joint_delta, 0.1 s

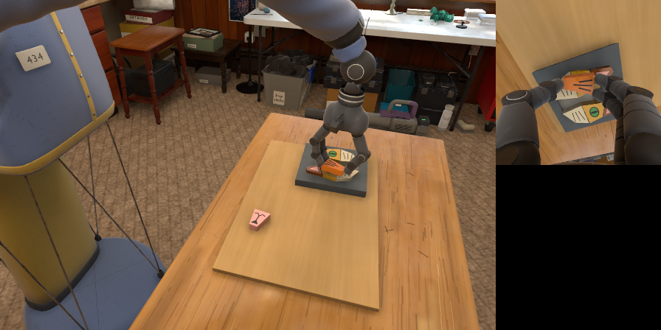R joints 113 -6 -131 77 -53 33 16, 835 158 849, -4 -1 -100, -93 36 3, 52, tips 0 -38 176, 15 37 178, -15 37 178. Torso joints 608. Base. Camera 832 -646 1393, -24 78 -58, 96 29 0

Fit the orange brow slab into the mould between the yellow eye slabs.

R485472521468481513333485t500509498i500492498m500493498 B500500500
